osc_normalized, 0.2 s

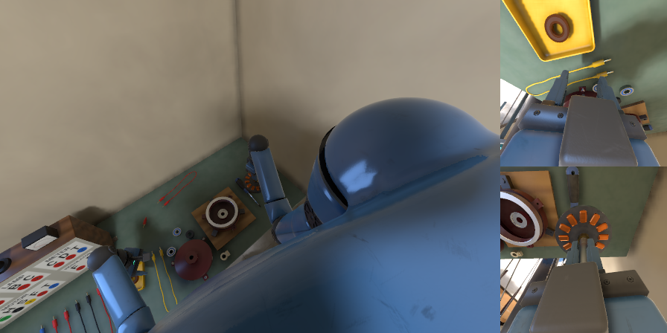R 431 -358 194, 0 0 -100, 19 -98 -1, 16. L 442 231 71, -6 -14 -99, 74 -67 5, 56. Base. Camera 88 -46 951, 44 -35 -83, -62 -78 0

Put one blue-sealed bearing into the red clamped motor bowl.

[0.000, 0.000, 0.000, 0.000, 0.000, 0.000, 0.82, 0.002, -0.270, 0.027, 0.086, -0.077, -0.383, -0.19, 0.000, 0.000, 0.000]
